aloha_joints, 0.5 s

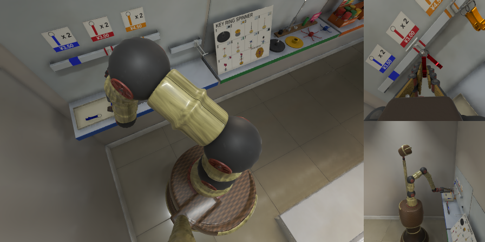R joints -21 4 51 104 36 -72 33, 685 83 221, 97 -23 -2, -18 -68 -71, 11. Torso joints 155. Base. Camera 27 155 826, 36 -28 -89, -61 -79 0
[-0.361, 0.073, 0.892, 1.817, 0.628, -1.255, 0.581, 0.08, 0.155, 0.000, 0.000, 0.000]

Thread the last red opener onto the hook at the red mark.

[-0.297, 0.147, 0.868, 1.840, 0.562, -1.330, -0.063, 0.00, 0.155, 0.000, 0.000, 0.000]
